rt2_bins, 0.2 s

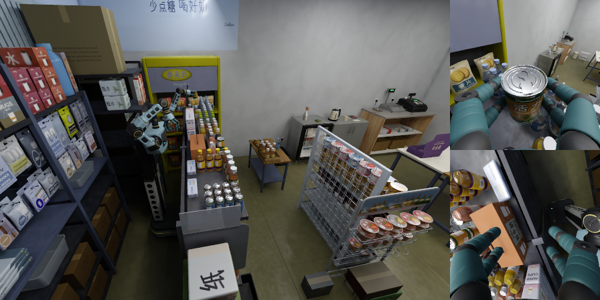R 282 -294 291, 21 -7 -97, -93 28 -22, 74, tips 18 -45 131, 19 45 131, -19 45 131, -19 -45 131. L 389 726 337, 71 64 -30, 68 -73 6, 58, tips 18 35 130, 19 -39 131, -19 -36 131, -19 33 131. Base. Camera 610 -1763 926, 6 86 -50, 100 -7 0

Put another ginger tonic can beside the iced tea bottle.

0 128 128 128 128 128 128 86 128 128 128 128 128 128 128 128 128 128 128 128 142 94 137 125 125 116 156 128 128 128 128 128 128 128 128 128 128 128 128 128 128 128
